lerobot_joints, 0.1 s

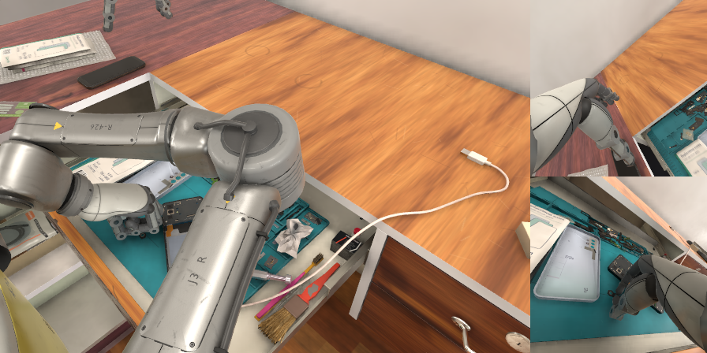R joints 110 -2 -72 105 -104 114 -39, 307 176 813, 5 -1 -100, 96 -28 5, 0, tips 18 39 122, 19 61 124, 7 47 79, -11 44 70. L joints 46 96 -2 118 95 -94 40, 499 450 1068, 0 0 -100, -100 0 0, 104, tips 9 10 133, 25 -112 135, 6 -113 135, -11 -113 131. Torso joints 484. Camera 206 -305 1379, 45 55 -70, 77 -63 0
{"right_j1.pos": 109.6, "right_j2.pos": -2.4, "right_j3.pos": -71.8, "right_j4.pos": 104.8, "right_j5.pos": -103.6, "right_j6.pos": 114.4, "right_j7.pos": -38.6, "right_grip.pos": 0, "right_thumb_x.pos": 17.8, "right_thumb_y.pos": 39.2, "right_thumb_z.pos": 122.4, "right_index_x.pos": 18.9, "right_index_y.pos": 60.9, "right_index_z.pos": 123.7, "right_middle_x.pos": 6.8, "right_middle_y.pos": 47.0, "right_middle_z.pos": 79.1, "right_ring_x.pos": -10.9, "right_ring_y.pos": 43.5, "right_ring_z.pos": 70.4, "left_j1.pos": 45.9, "left_j2.pos": 96.4, "left_j3.pos": -1.7, "left_j4.pos": 118.2, "left_j5.pos": 95.4, "left_j6.pos": -93.7, "left_j7.pos": 40.5, "left_grip.pos": 100, "left_thumb_x.pos": 8.8, "left_thumb_y.pos": 9.9, "left_thumb_z.pos": 133.1, "left_index_x.pos": 24.9, "left_index_y.pos": -112.5, "left_index_z.pos": 134.8, "left_middle_x.pos": 6.4, "left_middle_y.pos": -112.6, "left_middle_z.pos": 135.3, "left_ring_x.pos": -11.4, "left_ring_y.pos": -113.3, "left_ring_z.pos": 131.3, "t1.pos": 484.0}

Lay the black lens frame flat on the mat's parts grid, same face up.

{"right_j1.pos": 111.2, "right_j2.pos": -1.8, "right_j3.pos": -72.0, "right_j4.pos": 104.7, "right_j5.pos": -102.2, "right_j6.pos": 113.2, "right_j7.pos": -38.6, "right_grip.pos": 0, "right_thumb_x.pos": 18.3, "right_thumb_y.pos": 44.2, "right_thumb_z.pos": 120.9, "right_index_x.pos": 19.8, "right_index_y.pos": 55.5, "right_index_z.pos": 121.4, "right_middle_x.pos": 6.7, "right_middle_y.pos": 46.8, "right_middle_z.pos": 76.1, "right_ring_x.pos": -10.9, "right_ring_y.pos": 43.5, "right_ring_z.pos": 67.4, "left_j1.pos": 46.9, "left_j2.pos": 96.3, "left_j3.pos": -2.3, "left_j4.pos": 117.8, "left_j5.pos": 95.5, "left_j6.pos": -94.2, "left_j7.pos": 40.4, "left_grip.pos": 100, "left_thumb_x.pos": 8.8, "left_thumb_y.pos": 9.9, "left_thumb_z.pos": 133.1, "left_index_x.pos": 24.9, "left_index_y.pos": -112.5, "left_index_z.pos": 134.8, "left_middle_x.pos": 6.4, "left_middle_y.pos": -112.6, "left_middle_z.pos": 135.3, "left_ring_x.pos": -11.4, "left_ring_y.pos": -113.3, "left_ring_z.pos": 131.3, "t1.pos": 481.0}
